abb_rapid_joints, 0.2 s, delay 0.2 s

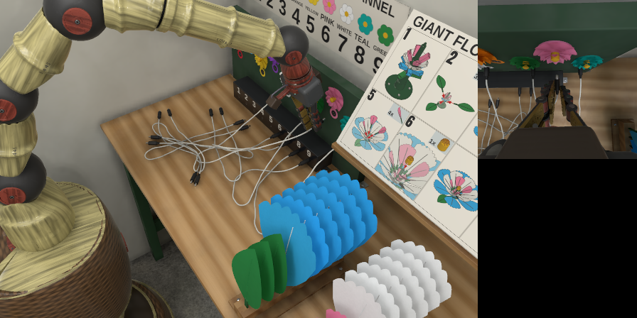R joints 15 16 23 76 10 45 -26, 741 -149 177, 34 3 -94, 10 -100 0, 10. Torso joints 71. Camera 179 -831 919, 32 63 -71, 88 -48 -4
MoveAbsJ [14.6,16.3,23.4,75.9,9.7,45.4,-26.0], vmax, fine, tool0;
g_MoveTo 10.4;
Set_torso [70.7];

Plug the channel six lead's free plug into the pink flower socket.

MoveAbsJ [14.3,17.2,23.2,75.0,9.6,45.1,-25.5], vmax, fine, tool0;
g_MoveTo 0.3;
